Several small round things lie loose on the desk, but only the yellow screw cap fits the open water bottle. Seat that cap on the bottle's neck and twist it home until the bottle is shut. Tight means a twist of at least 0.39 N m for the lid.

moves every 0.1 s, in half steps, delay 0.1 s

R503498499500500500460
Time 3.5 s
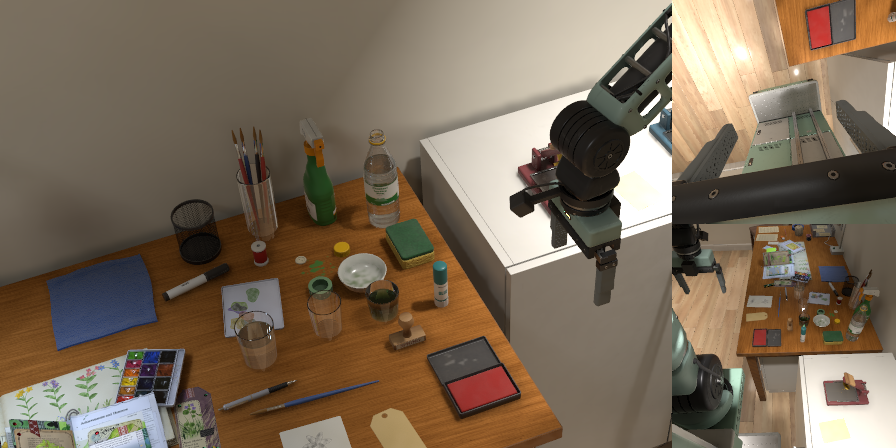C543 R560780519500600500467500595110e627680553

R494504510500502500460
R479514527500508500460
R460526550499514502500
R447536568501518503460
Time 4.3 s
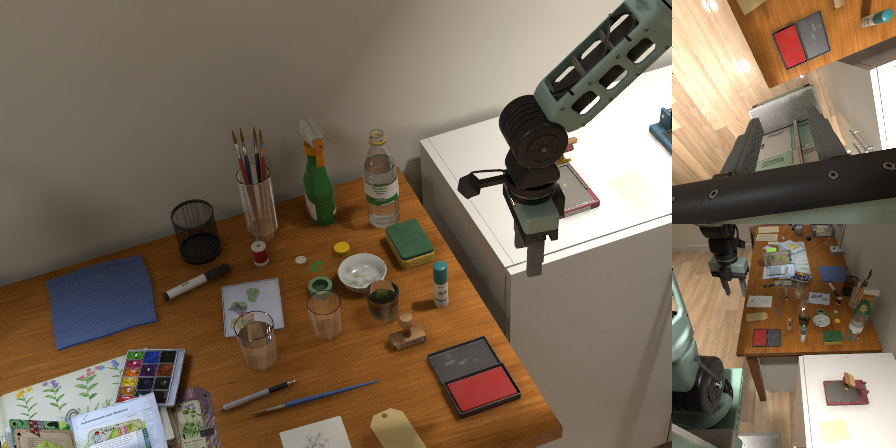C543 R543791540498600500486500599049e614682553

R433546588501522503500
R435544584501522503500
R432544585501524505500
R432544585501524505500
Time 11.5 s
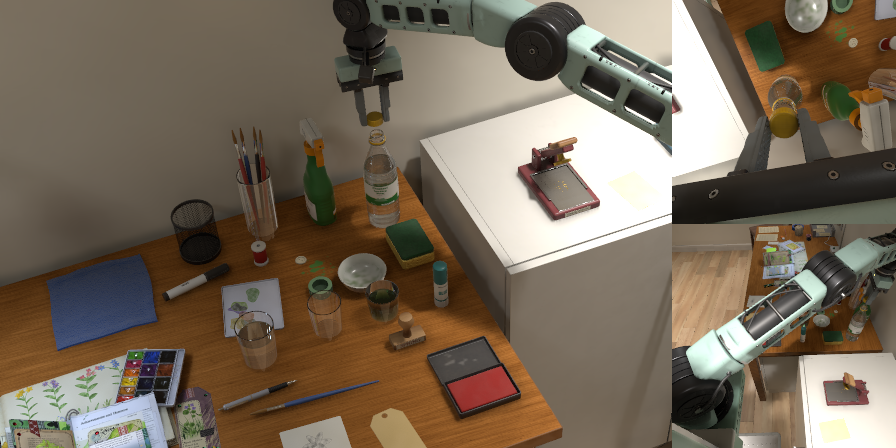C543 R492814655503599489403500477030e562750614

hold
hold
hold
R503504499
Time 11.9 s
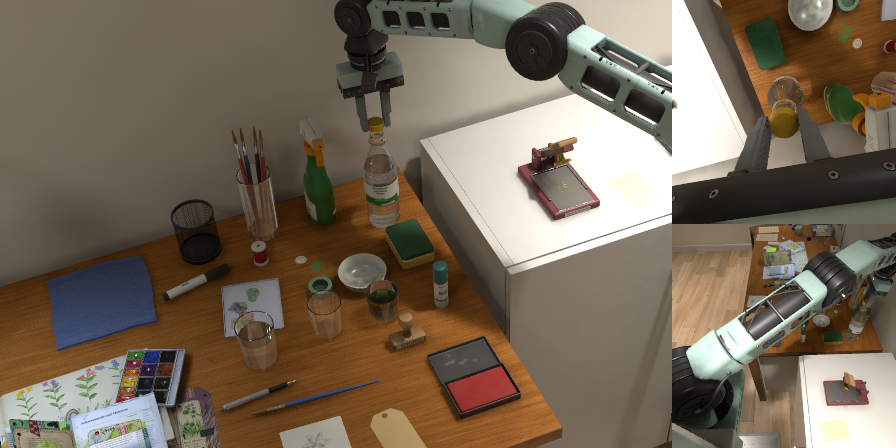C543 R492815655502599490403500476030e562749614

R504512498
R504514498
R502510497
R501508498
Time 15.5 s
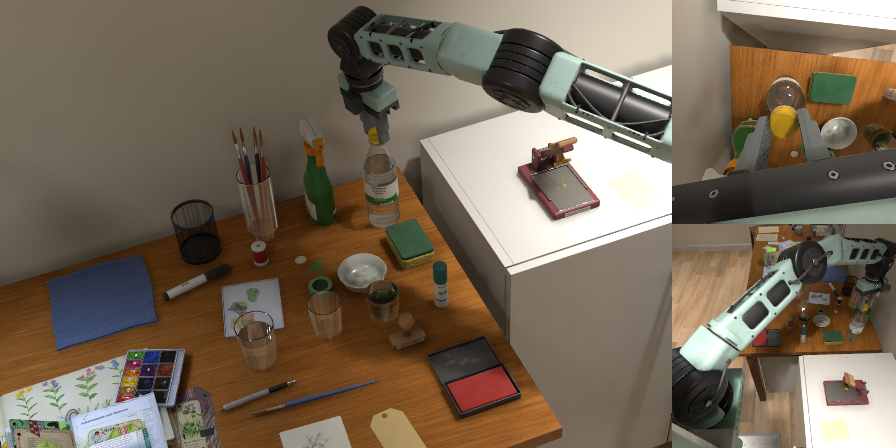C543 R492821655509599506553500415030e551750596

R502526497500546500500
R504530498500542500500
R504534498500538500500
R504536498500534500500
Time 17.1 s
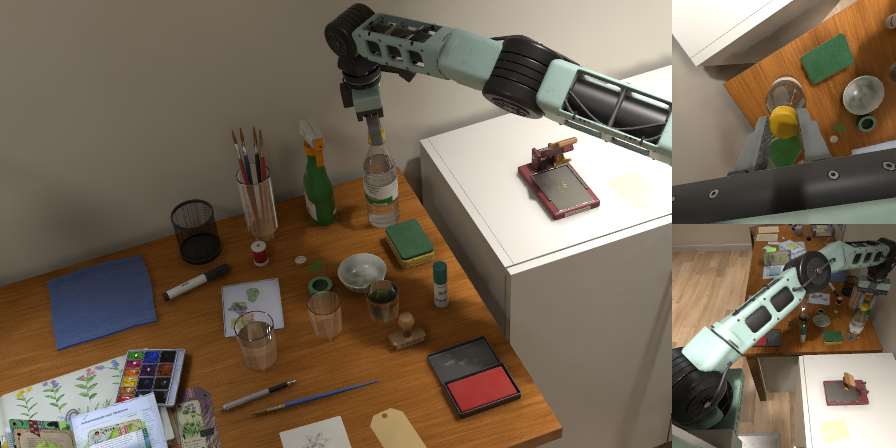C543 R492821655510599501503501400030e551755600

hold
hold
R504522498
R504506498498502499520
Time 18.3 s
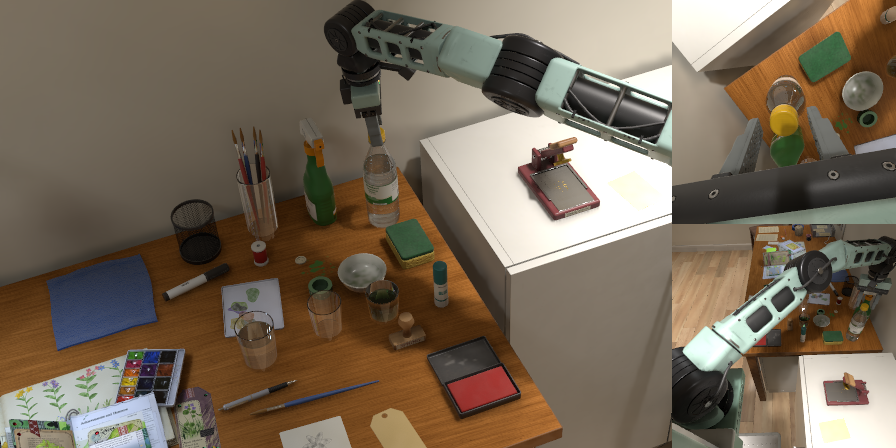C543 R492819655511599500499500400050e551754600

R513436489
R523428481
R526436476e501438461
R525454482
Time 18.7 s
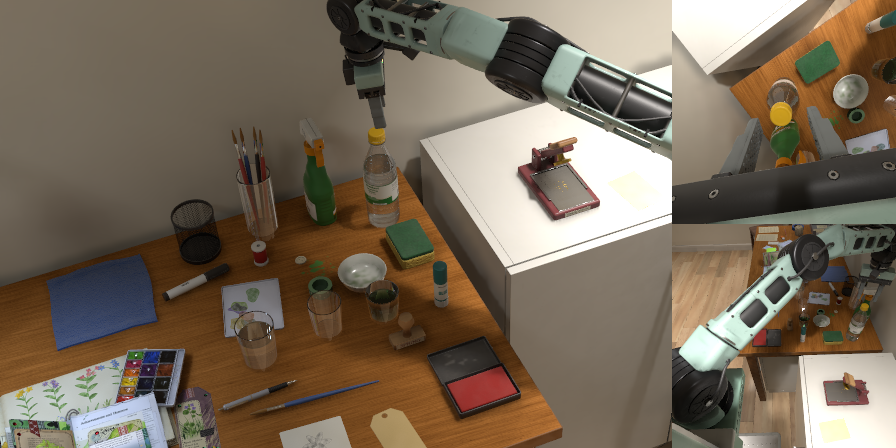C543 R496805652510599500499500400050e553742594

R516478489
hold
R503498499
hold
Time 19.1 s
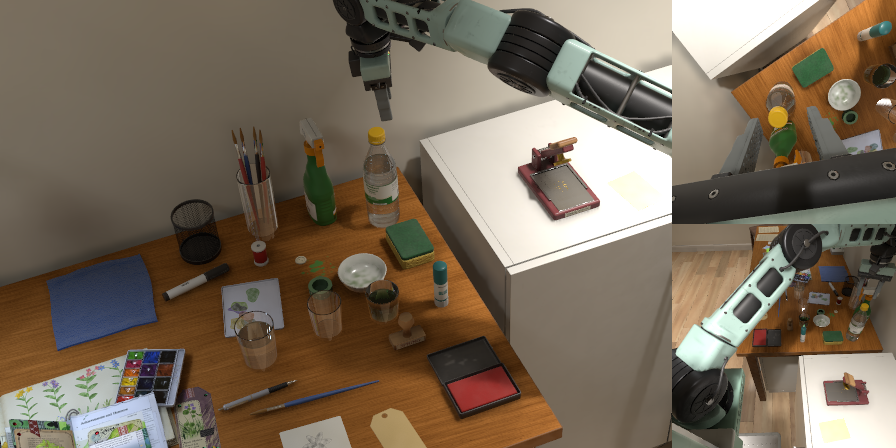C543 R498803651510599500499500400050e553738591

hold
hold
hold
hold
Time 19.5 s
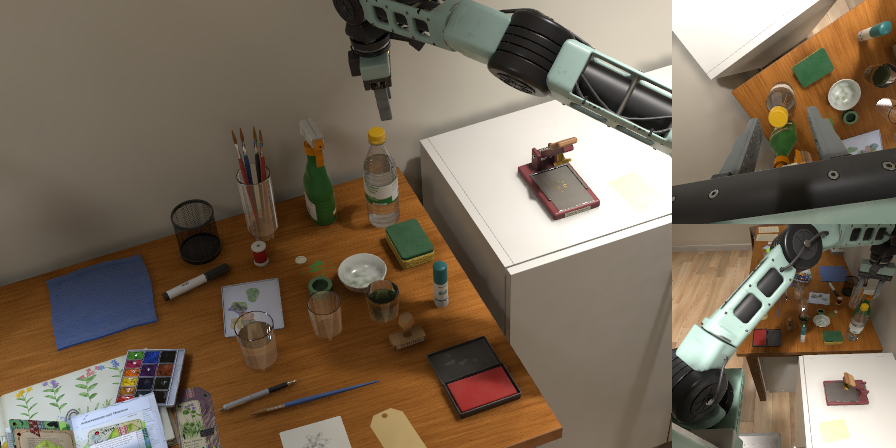C543 R497803651511599500499500400050e553739592

hold
hold
hold
hold
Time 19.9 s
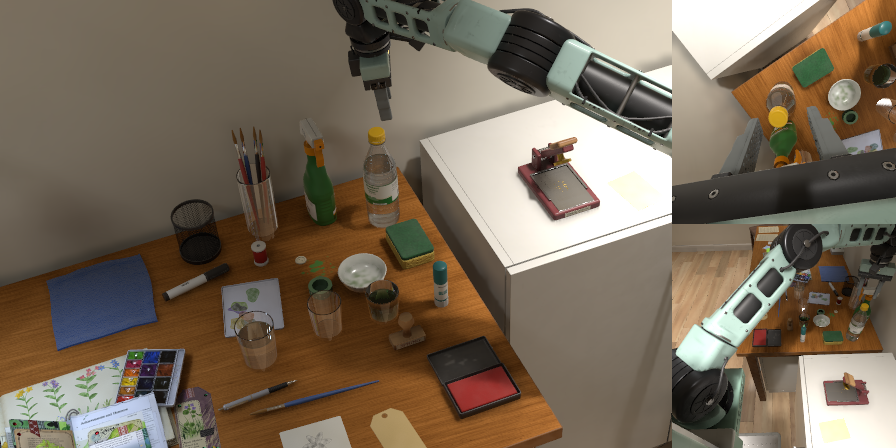C543 R497803651511599500499500400050e553739592

done
